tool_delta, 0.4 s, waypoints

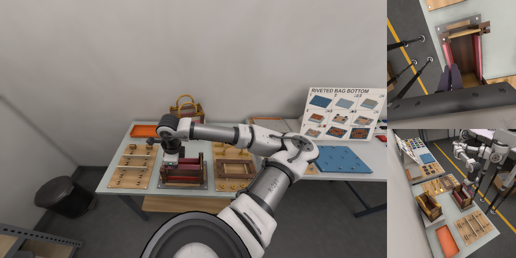R -77 511 303, 0 100 0, 3 0 100, 4. Base. Camera 663, 0 70 72, 100 0 0

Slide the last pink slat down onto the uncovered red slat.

R500501508500501500496 B500500500
